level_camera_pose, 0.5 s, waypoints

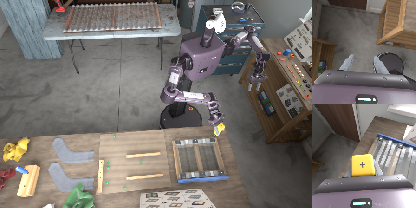R 475 1181 601, 37 75 -54, -82 0 -57, 42. L 845 1200 1007, 6 93 -37, -99 1 -13, 62. Base. Camera 1404, 1 82 58, 100 -2 0
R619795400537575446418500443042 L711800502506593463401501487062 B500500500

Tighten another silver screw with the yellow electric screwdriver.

R619797400538575446418501443032 L711800502506593463401502487062 B500499500
